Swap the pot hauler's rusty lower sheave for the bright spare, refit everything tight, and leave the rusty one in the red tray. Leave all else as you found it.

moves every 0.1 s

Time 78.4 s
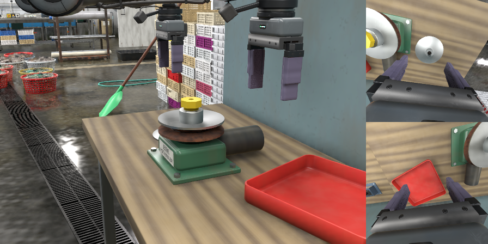C517 R540538419500600500463500593094e450491413 L492543513500600500463500593094e402492522

hold
L500500507
L499500517
L498500531
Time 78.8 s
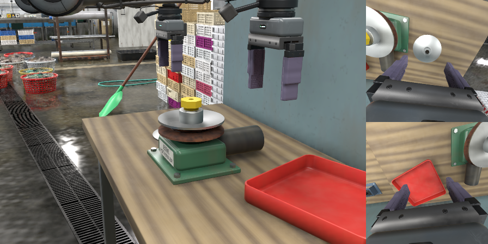C517 R540538419500600500463500593094e450491413 L492543518500600500463500593094e401493523

L498500543
L499500550
L499500550
L498500541
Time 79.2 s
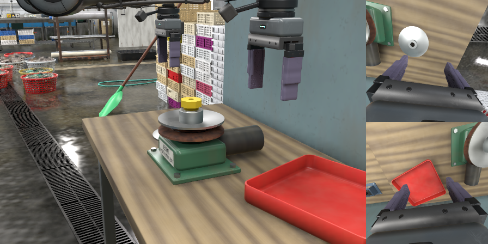C517 R540538419500600500463500593094e450491413 L490543539500600500463500593094e400493527

L499500529
L500500515
L500500505
hold
hold
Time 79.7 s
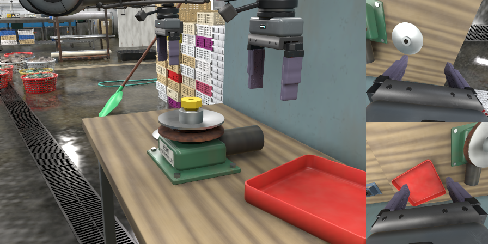C517 R540538419500600500463500593094e450491413 L490543545500600500463500593094e400493529

L500500500
R501499500
R504496501499499499500
R509492504497499496500
R514487506496498494500
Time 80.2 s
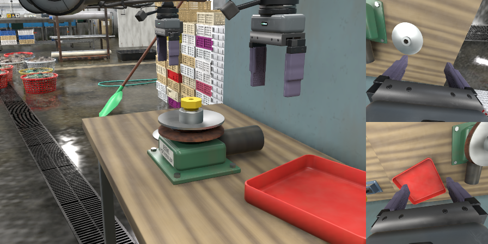C517 R542537420503600498463503593094e451491412 L490543545500600500463500593094e400493529

R517482509495497492500
R522476513493496490500
R524473518492495488500
R524470522493493487500
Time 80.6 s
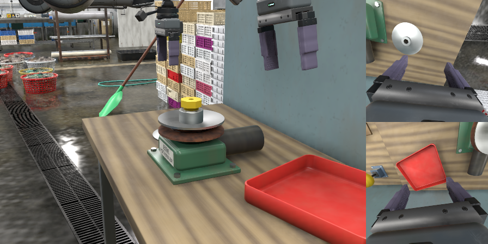C517 R551527426518598489459518589094e455489408 L490543545500600500463500593094e400493529

R521469527493492485500
R518470533493491484500
R512473537493490485500
R506477540494489485500e516489484
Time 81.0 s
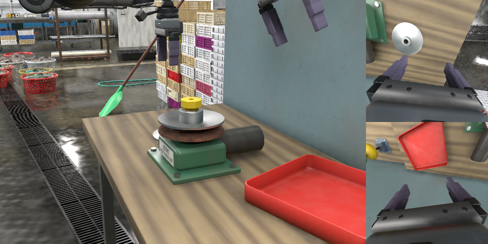C517 R558513440542589484453537580094e461486401 L490543545500600500463500593094e400493529

R497484542495487486500e515489482
R487492544495485487500e515486477
R479502538497486490500e515484476
R467511537499485491500e515482473
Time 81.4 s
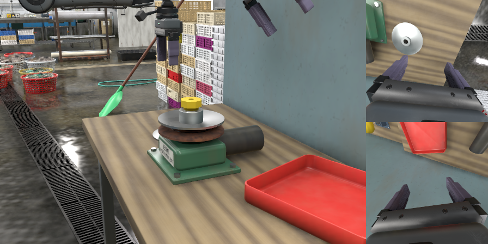C517 R556509456560579487449550570094e466481395 L490543545500600500463500593094e400493529

R451523535503487493500e513480469
R446529525509493497500e508483471
R450528518512496501500e504485474
R449527514510491505500e504483476
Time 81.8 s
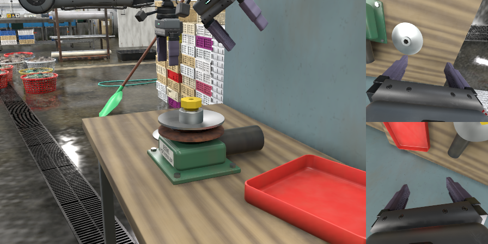C517 R534519467566575503443547568094e472473382 L489543545500600500463500593094e400493529

R442529508505483510500e507479475
R435531495499475515500e508475475
R431531480494473519500e508473476
R432528465490476521500e507474479
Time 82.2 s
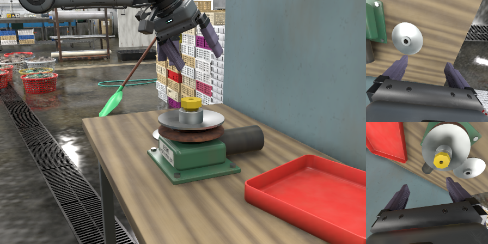C517 R507532464545587520417533544094e476462371 L490543545500600500463500593094e400493529

R436523456488480522500e505476482
R442517451488484521500e503478484
R450510451488489518500e502482486
R459505456489492515500e501486490
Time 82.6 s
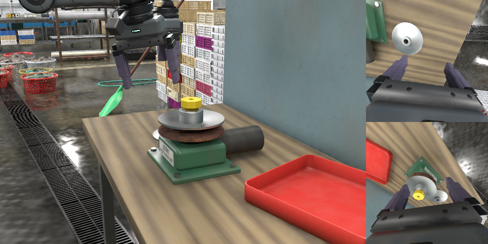C517 R482540443514598511402512518094e477452363 L490543545500600500463500593094e400493529

R468502464491494513500e500489492
R478500473493497509500e501492495
R488499485496498505500
R496500494498499502500
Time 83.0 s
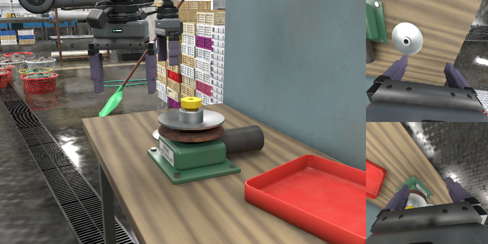C517 R472540431501600501401501511094e477448360 L490543545500600500463500593094e400493529

hold
hold
hold
hold
B501499502
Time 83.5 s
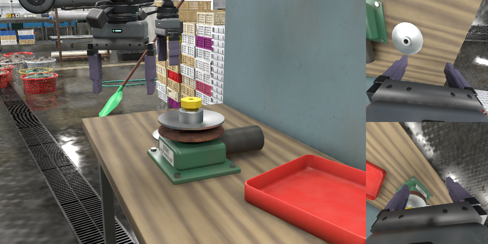C517 R472540430500600500401500511094e477448360 L490543545500600500463500593094e400493529

B501498505
B502498508
R500500500 B502497510
B503496511
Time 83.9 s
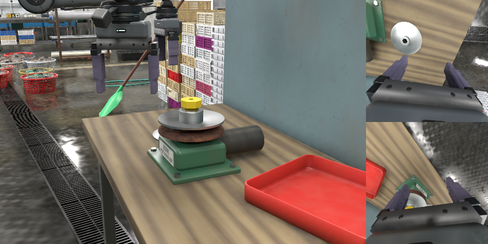C517 R473540432500600500400500509094e481448362 L489543547500600500461500592094e400493529

B503495513
B504495515
B504495516
B504495516
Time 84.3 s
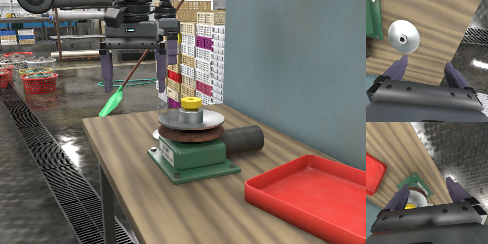C517 R477540434500600500400500504094e487448365 L487543550500600500457500590094e399493528

B504495516
B504495516
B504495516
B504495515
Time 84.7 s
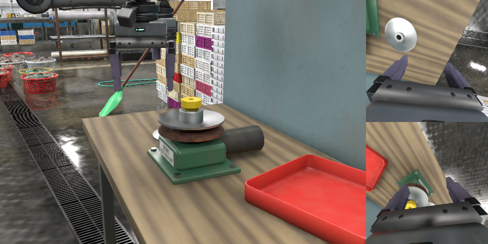C517 R481540437500600500400500499094e495448368 L485543553500600500453500588094e399493527

B503495514
B503496512
B502497510
B502497508
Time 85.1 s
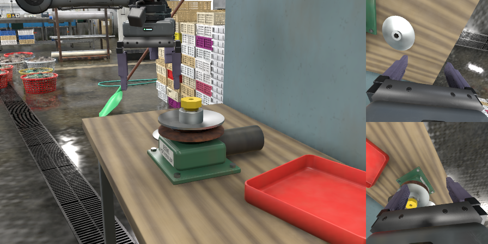C517 R484540440500600500400500496094e500448371 L484543556500600500449500586094e398493526

B501498505
B501499503
hold
hold
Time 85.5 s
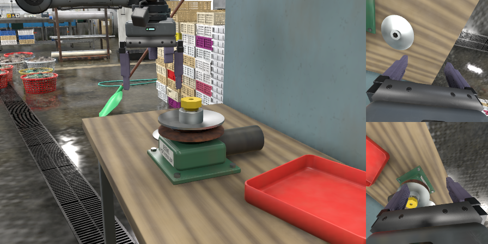C517 R485540440500600500400500494094e502448372 L484543556500600500448500586094e398493526

hold
hold
hold
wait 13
R506501507500505500482 L499500508
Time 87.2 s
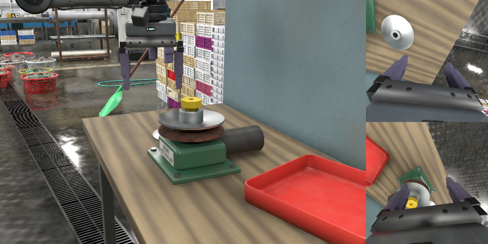C517 R485540440500600500400500495094e502448372 L483543557500600500449500586094e398493526

R513503516500510500500 L499500518
R519504524500513500500 L498499530
R523504527500516500500e514501526 L497500537
R524504528500517500500e514500528 L497500539
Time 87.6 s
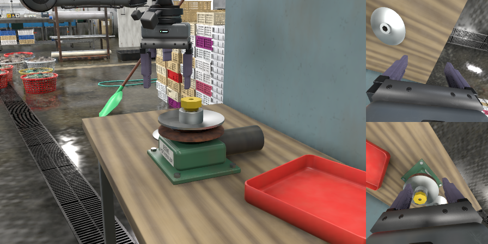C517 R493542451500600500401500517076e505451381 L482543570500600500448500586094e400492530

R525504528500517500500e513499528 L498500536
R523505527500517500500e512498528 L498500527
R523505526500517500500e509500526 L498500517
R518504521500514500500 L499500508
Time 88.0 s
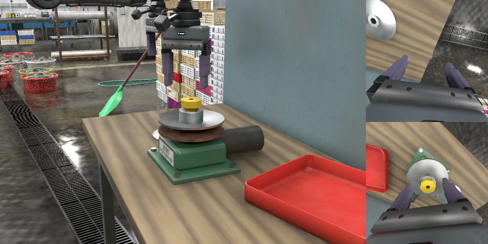C517 R503544463500600500409500542076e510451394 L481543581500600500449500586094e402490535

R513502515500509500500
R506501507500505500500 L500500500
R502500502
hold
hold
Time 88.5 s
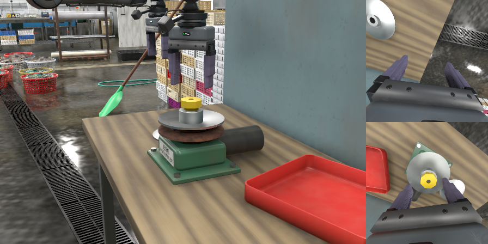C517 R505545466500600500412500548076e510451398 L481543581500600500448500586094e402490535

L500501500
L500503500
Re501503498 L500505500e500506500
Re502505498 L500508500e500511500
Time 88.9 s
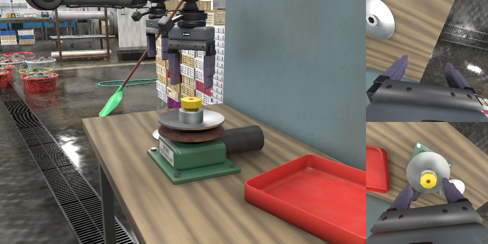C517 R505545466500600500412500548076e510452398 L481545581500600500448500586094e402491535

R500499500e503507498 L499511499e500513500
Re503507498 L500513500e500514500
Re503509498 L500515500e500516500
Re503510498 L500517500e500517500
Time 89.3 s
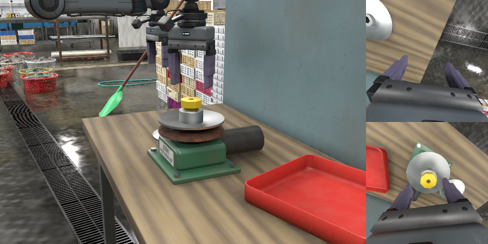C517 R505545466500600500412500548076e511456397 L480551581500600500448500586094e402497535

R500499500e503510498 L500518500e500518500
Re503511498 L500520500e500519500
R500500500500500500500e504510499 L500521500e500520500
Re506506500 L500521500e500520500
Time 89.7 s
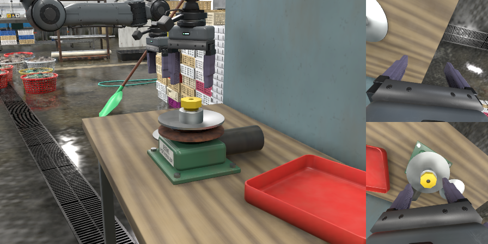C517 R505545466500600500412500548076e513460396 L480560581500600500448500586094e402506535

Re507502501 L500520500e500520500
Re507500501 L500520500e500520500
Re507500501 L500519500e500520500
Re506500501 L500518500e500520500
